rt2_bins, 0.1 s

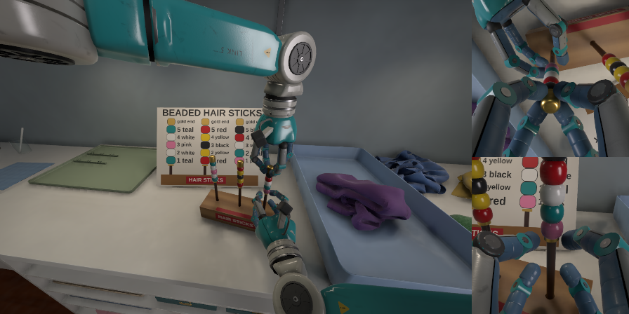R 467 -78 98, 100 8 0, 6 -71 -70, 30, tips 0 -22 123, 22 0 123, 0 22 123, -22 0 124. L 468 -80 196, 0 0 -100, -25 97 0, 11, tips 0 13 122, 12 0 122, 0 -11 121, -12 0 122. Base. Head 0 30. Camera 167 0 401, 87 0 -50, 0 -100 0

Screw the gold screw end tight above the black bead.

0 128 128 128 128 128 128 194 128 128 128 128 128 128 128 128 128 128 128 128 130 129 128 128 128 128 255 128 128 128 128 128 128 128 128 128 128 128 128 128 128 128 128 128
